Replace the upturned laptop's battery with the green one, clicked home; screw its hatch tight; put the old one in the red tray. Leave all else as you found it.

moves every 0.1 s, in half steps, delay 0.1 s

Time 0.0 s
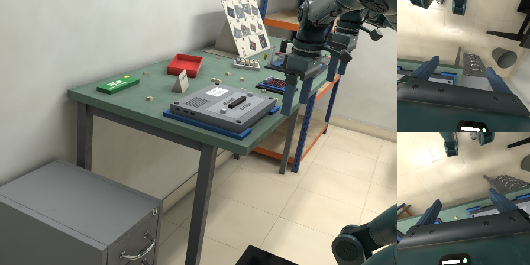C523 R612578561501600500447500415110e656534622 L568582497499600500447499415110e574504426

hold
B502499501
B507495504
B514489507
B522483511
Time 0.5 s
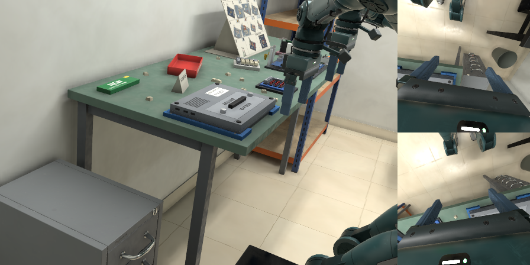C523 R611578563501600500448500415110e655534623 L568582498499600500448499415110e574504427

B529479514
B535475518
B540471521
B544468523
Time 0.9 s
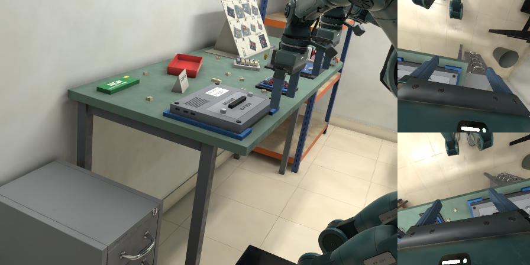C523 R602578574501600500452500413110e645534635 L562582508499600500452499412110e572504436

B548465525
B550464525
B552463526
B551464526
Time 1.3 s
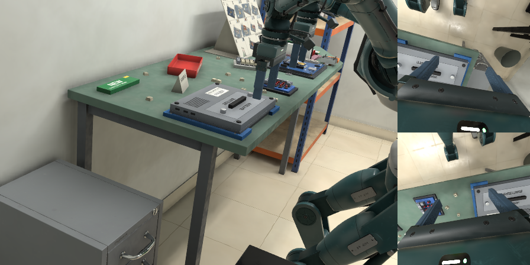C523 R587578592501600500458500409110e626534655 L552582523499600500458499409110e567504451

B551464526
B549465525
B545467523
B540471521
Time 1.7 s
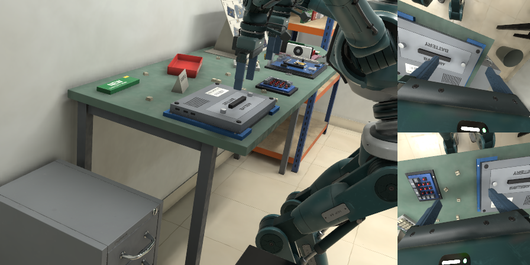C523 R570578609501600500465500406110e604534674 L540582537499600500465499406110e560504467

B535474519
B530478516
B523483512
B516488508
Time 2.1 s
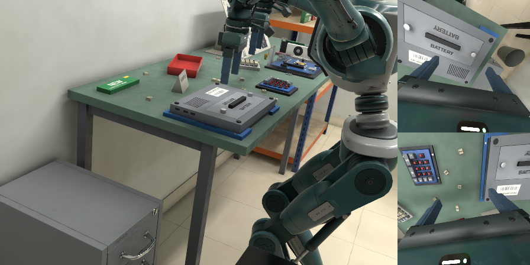C523 R558578620501600500470500405110e587534688 L531582547499600499470499405110e555504478

B508494504
hold
hold
hold
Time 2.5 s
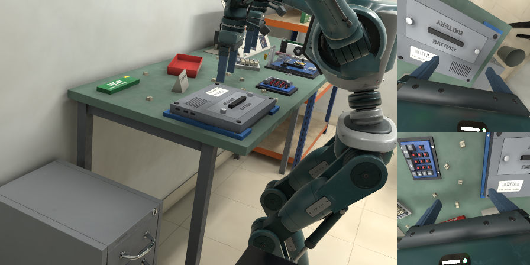C523 R555578622501600500471500404110e582534692 L530582549499600500471499404110e553504481

hold
hold
R500504500 L500504500
R500518500e500518500 L500518500e500518500
R500534500e500534500 L500534500e500536500
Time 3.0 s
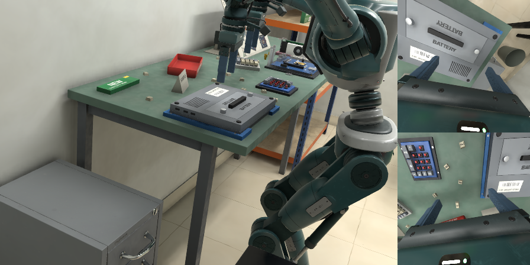C523 R555579622501600500471500404110e582534691 L530583549499600500471499404110e553504481

R500542500e500544500 L500542500e502544500
R500536500e500538500 L500536500e502538500
R500522500e500524500 L500524500e500524500
L500508500
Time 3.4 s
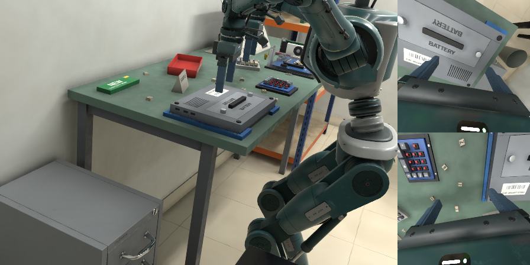C523 R555586622501600500471500404110e582542691 L530590549499600500471499404110e554512481

hold
R500502500
hold
hold
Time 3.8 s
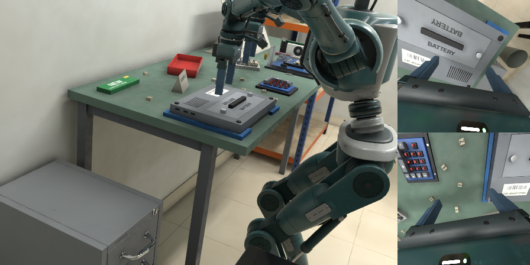C523 R555587622501600500471500404110e582542691 L530591549499600500471499404110e553513481

R501502492500520500460 L502498482500514500460
R500502482500542500460 L502498462500528500460
R501502472500564500460 L504510448500546498460
R500504466498578500460 L503524450500554498460
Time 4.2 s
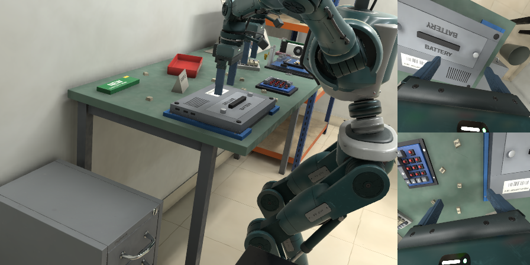C523 R555588620501600500453500412093e580541689 L530591544499600500459499409094e557517475

R500504464498588500460 L504532466500548498460
R500504464500592500460e481478472 L502532484500534500460
R502504462500594500460e483474472 L502522496500518500460
R502506462498594500464e483476470 L500508500500508500464
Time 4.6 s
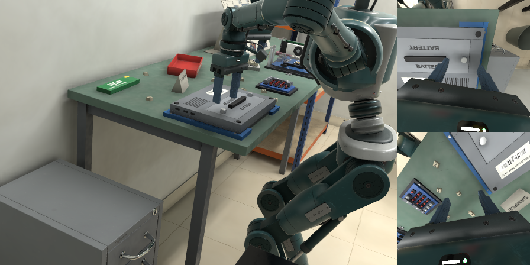C523 R555588613501600500414500449062e577539685 L530597538500600500434500425062e558523470

R500506462498592502500
R500504462500594500500
R500504462498594500500
R500504462498594500500
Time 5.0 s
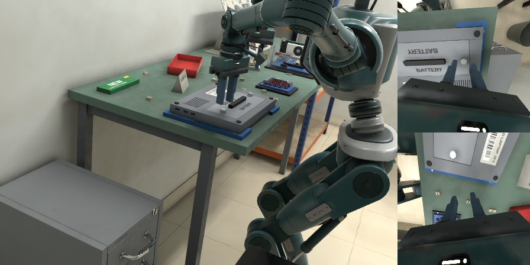C523 R555589606500600500401500513026e573534679 L530598538500600500432500427027e557523470

R502504462498592500500
R502504462500592500500e488474462
R500506462500594500500e490472461
R500506462498592500500e492474463
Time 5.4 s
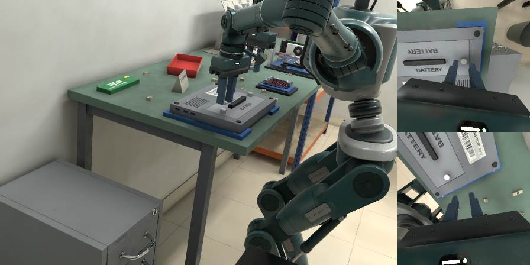C523 R556590598500600500431500572026e570530671 L530598538500600500432500427026e557523470

R502504464498592500500
R502504466500592500500
R501510468500594500500
R499514470498594500500
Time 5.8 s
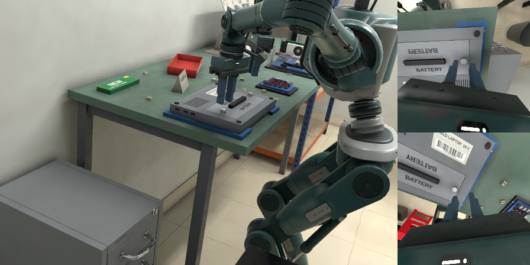C523 R556591590500600500490500599026e569525663 L530598538500600500432500427026e557523470

R501518476498592500500
R500520480498594500500
R502522486498590500500
R501524490498584500500
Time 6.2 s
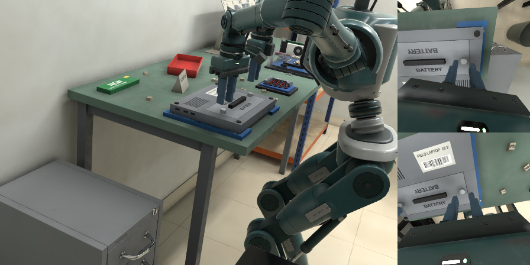C523 R556596585500600500561500579026e568521656 L530598538500600500432500427026e557523470

R501522494500564500500
R500518498500544500500
R500510500500524500500
hold
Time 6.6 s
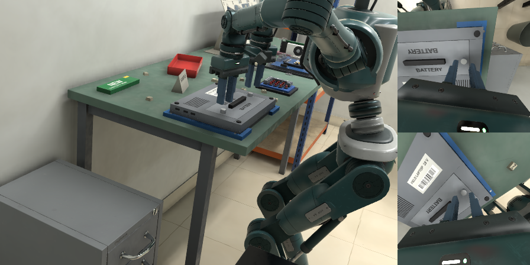C523 R556599583500600500587500550026e568520653 L530598537500600500432500427026e557523470

hold
R500506500500514500500 L500514500500512500500
R500514502500526500500 L500528500500522500500
R500522502500526500500 L502534498500518500500
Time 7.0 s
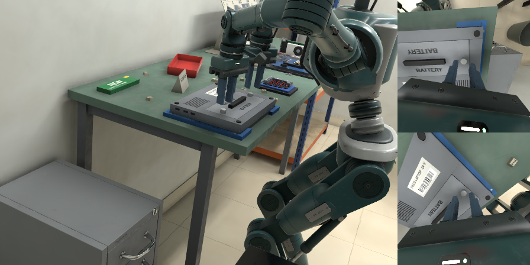C523 R556600584500600500590500543026e568519653 L530599538500600500430500429026e557523470

R498524504500520500500 L502530498
R500524502 L500520500
R500522500
R500514500
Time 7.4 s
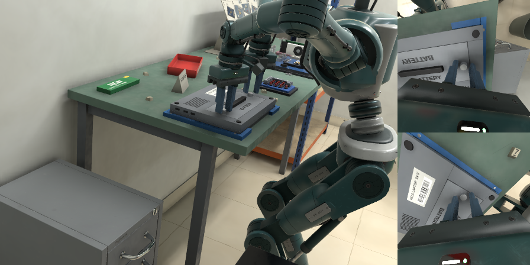C523 R556605584500600501596500529026e567520652 L531605537500600500424500434026e555525471

R500506500
hold
R500500500
R500500500498500500474 L500500500500500500474
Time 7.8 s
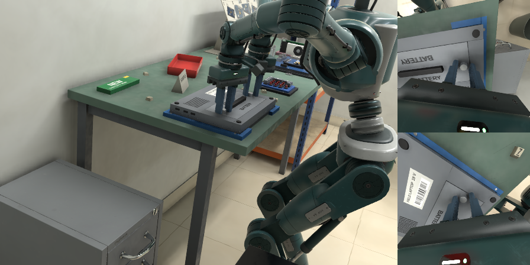C523 R556607584500600501596500530026e567521652 L530605537500600500425500434026e555525471

hold
hold
hold
hold
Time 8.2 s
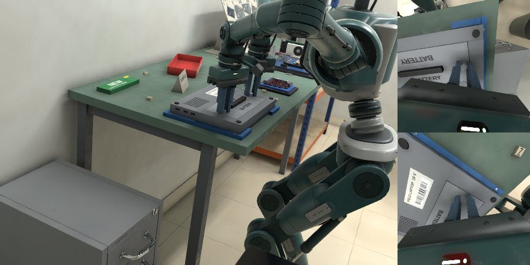C523 R556607584500600500596501530015e567521652 L530605537500600500425500434014e555525471

hold
R502500500502494498500 L500500500500492500500
R500500500502454500500 L500500500500452500500
R500500500502408500500 L500500500500408500500
R500500500502384500500 L500500500498386500500e502490504
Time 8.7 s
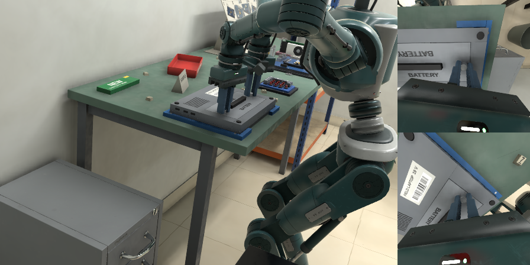C523 R556607584500600500587500549015e566522652 L530605537500600500441500419014e555524471

R500500500502380500500 L500500500498380500500
R500500500502382500500e493522509 L500500500498380500500
R500498502500380500500 L500500500500378500500
R500500500502380500500 L500500498500382500500
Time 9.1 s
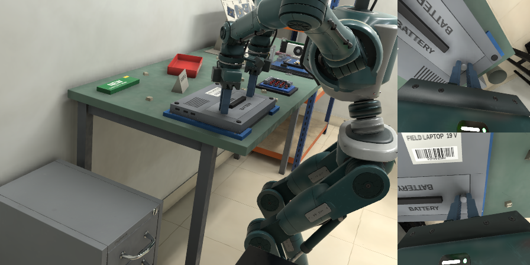C523 R556607584500600500519500598015e564528655 L530605538500600500523500403014e556522473

R500500500502380500500 L500500498498382498500
R500498500502380500500 L500498498498380498500
R500498502502380500500 L500498498498378500500e503482510
R500500502502380500500 L500498498498378500500
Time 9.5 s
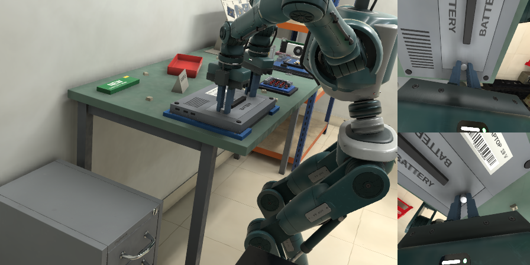C523 R556607584500600500439500579015e563533656 L530605538500600501588500452014e556518475

R500500502502378500500 L500498498498378498500
R500500502502378500500e498512502 L500498498496378498500
R500498502502380500500 L500498498496380498500
R500500502502380502500 L500498498496380498500
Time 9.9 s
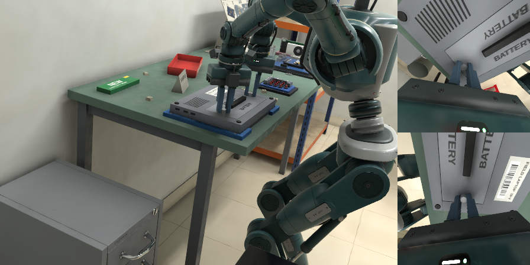C523 R556607584500600500400500504015e562537658 L530605538500600501593500537014e557513477

R500500502502380502500 L500498498498380498500e504476519
R500500502502378502500 L500498498498378498500e501490508
R500500502502380500500 L500498498498380498500e500502498
R500500502502382502500 L500498498498382498500e500500500
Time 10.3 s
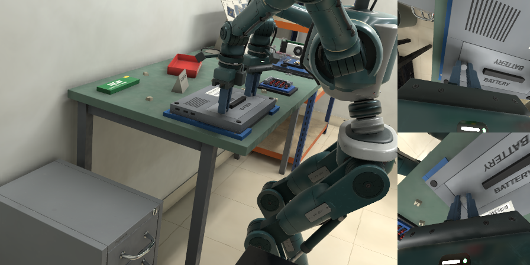C523 R556607584500600499431500427015e562540658 L530605538500600500533500594014e558509481

R500500502502378502500 L500498498498378498500e500500498
R500500502502378502500 L502498498498378500500e502498502
R500500502504380500500 L502498498498380500500e500504496
R500500502504380500500 L502498498498380500500e502498502
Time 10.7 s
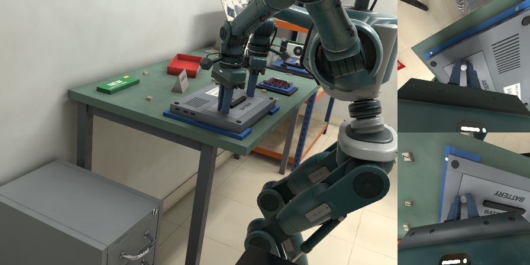C523 R556607584500600499511499401015e562543659 L530605538500600500449500586014e558509481

R500500502502380500500 L500498498498380498500e500500500
R500500502502382500500 L500498500498382498500e501494506
R500500502502390502500 L500498500498390498500
R500500502502426502500 L500498500498426500500
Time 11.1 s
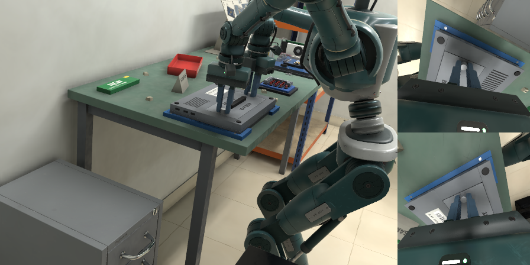C523 R556607584500600500582500443015e561545659 L530605538500600500402500519014e558508481

hold
R500500502502494500500
hold
hold
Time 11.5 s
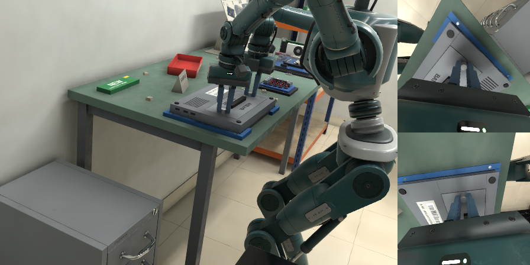C523 R556607584500600500593500463015e561546659 L530605538500600500400500497014e558506484

R500500502500550500510 L500498500500548500510
R500500502500598500500 L500498500500596500500
R500498500500618500500 L500500500500616500500
R500500500500620500500 L500502500500620500500e491536473
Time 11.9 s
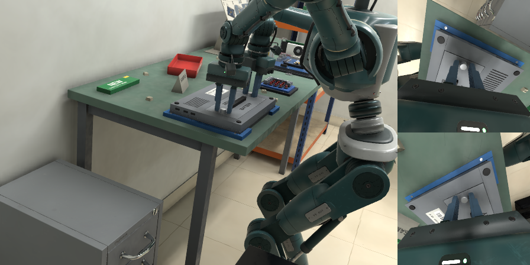C523 R556607584500600500568500427025e561545659 L530604538500600500408500539024e558508481

R500500500498620500500 L500500500502620500500
R500500500498620500500e502482498 L500500500502620500500
R500500500498620500500 L500500500500620500500
R500500500498620500500 L502500500500620500500
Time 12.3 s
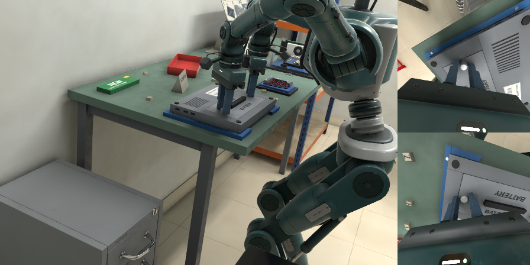C523 R556607584499600500490500401025e562543659 L530604538500600500469500595024e557515476

R500500500498622500500 L500500500502620500500
R500500498498620500500 L500502500502620500500
R500500498498620498500e503482494 L500500500502620500500
R500500500498620498500 L500500500502620500500
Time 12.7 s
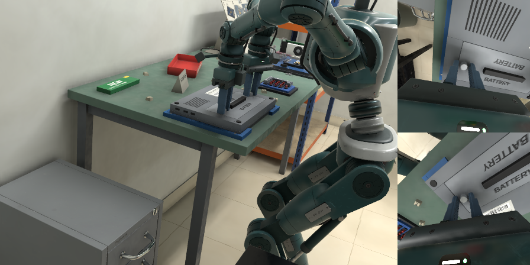C523 R556607584499600500417500444025e562540658 L530605538500600500553500585024e556519474

R500498500500618500500 L500500500502620500500
R502500500500620500500 L500500500502620502500e500520486
R500500500500622500500 L500500500502622502500
R500500500498620500500 L500500500502620500500
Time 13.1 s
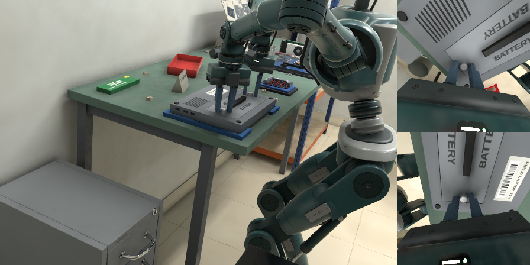C523 R556607584500600501407500537025e563535657 L530605537500600500600500505024e556524471

R500500500498618500500 L500500500500618500500
R500500500498620500500 L500500500500620500500e497516494
R500500500500620500500 L500500500502622500500
R500500500500620500500e507472491 L500500500502620500500
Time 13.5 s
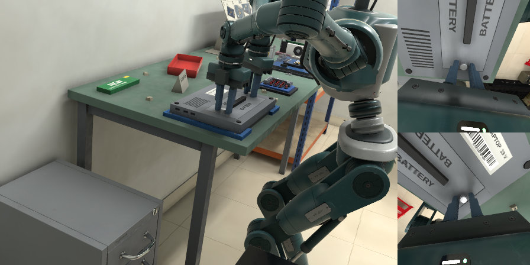C523 R556607584500600500457500590025e563533657 L530604538500600500576500435024e555526471

R500500500500620500500 L500500500500618500500
R500498500498620500500 L500500500500620500500
R500500500498618500500 L500500500502620500500
R500500500500618500500 L500500500502618500500
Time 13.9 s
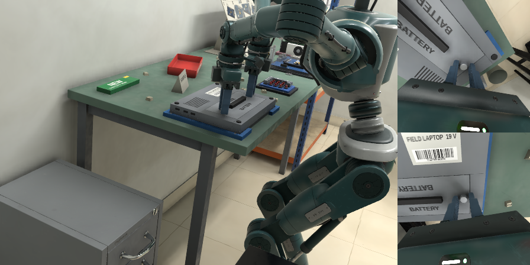C523 R555606584500600500540500592025e565528655 L530604538500600500501500400024e555528470

R502500498500620500500 L500500500502620500500e499514494
R500500498498612500500 L500500500500612500500
R500500500498572500500 L500500500500572500500
R500500502500528500500 L500500500
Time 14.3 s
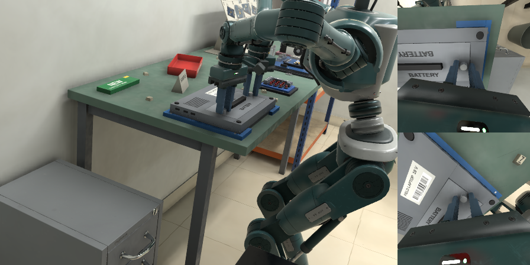C523 R556607584500600500594500534025e566522652 L530605537500600500428500430024e555530469

L500500500500504500500
hold
R500500500500492500485 L500500500500492500485
R500500500500452500500 L500500500500452500500
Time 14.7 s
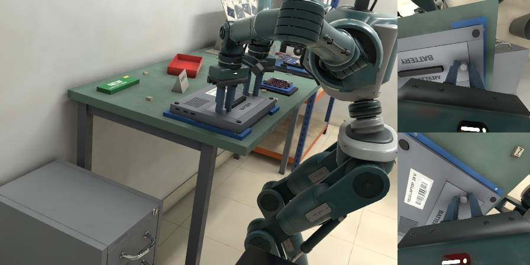C523 R556607584500600500596500530025e567522652 L530605537500600500425500434023e555530469

R500500500500408500500 L500500500500408500500
R500500500502384500500 L500500500498384500500e500496502
R500500500502382500500 L500500500498382500500
R500500500502382500500 L500500500498382500500
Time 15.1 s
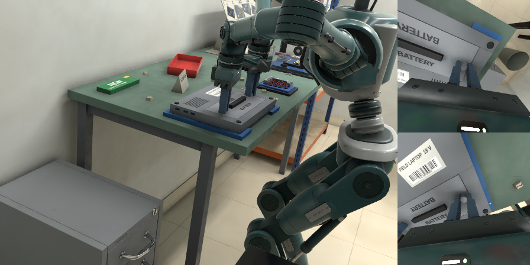C523 R556607584500600500558500581015e565525654 L530605538500600500480500402015e555529469

R500500500502380500500 L500500500498380500500
R500500500502378500500 L500500500498378500500
R500500500502380500500e495516506 L500500500498380500500e502492502
R500500500502380500500 L500500500498380500500
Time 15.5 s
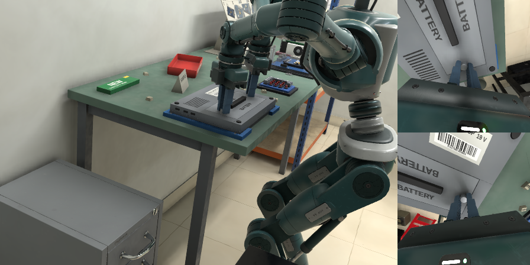C523 R556607584500600500477500597015e564531656 L530605538500600500561500420015e555527470

R500500502502380500500 L500500498498378500500
R500500502502378500500 L500500498498378498500
R500500502502380500500 L500500498498380498500e502490504
R500500502502380500500 L500500498498380500500
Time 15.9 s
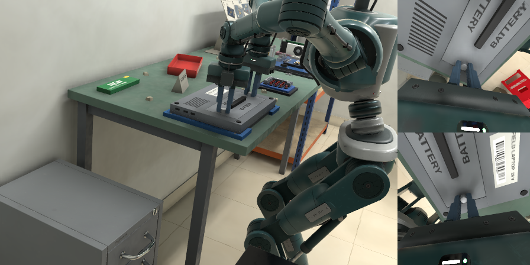C523 R556606584500600500407500536015e563536657 L530604538500600500600500505015e556524472

R500500502502380500500 L500500498498380500500
R500500502502380500500 L500500498498380498500
R500500502502380500500 L500500498498380498500e499486512
R500500502502380502500 L500500498498380498500
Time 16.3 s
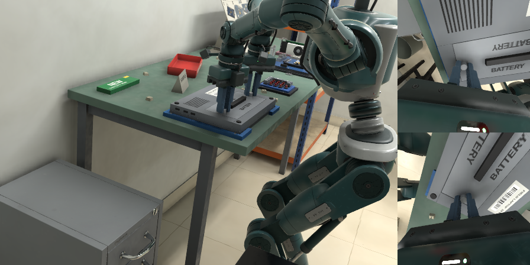C523 R556606584500600499407500463015e562539658 L530604538500600501569500572015e556521473

R500500502502380502500 L500500498498380500500
R500500502502380502500 L500500498496380500500
R500500502502380500500e498504500 L500500498496378498500e500478514
R500500502502380500500 L500500498498378498500
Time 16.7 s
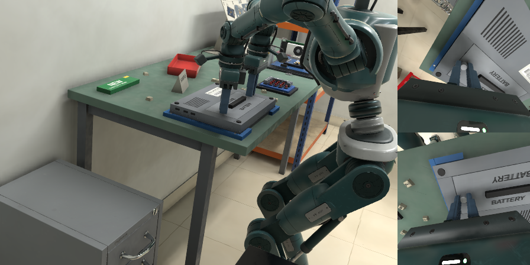C523 R556606584500600499478499402015e562542659 L530604538500600500480500598015e557516475

R500500502504378500500 L500500500498378500500
R500500502502378502500 L500500500498380500500
R500500502502380500500 L500500500498380498500
R500500502502380500500 L500500498498380498500
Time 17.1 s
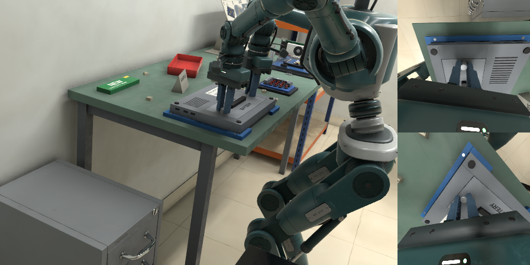C523 R556606584500600499551500414015e561544659 L530604538500600500418500558015e557512478

R500500502502388500500 L500500498498386500500e506472523
R500500502502426500500 L500500498498426500500
hold
hold
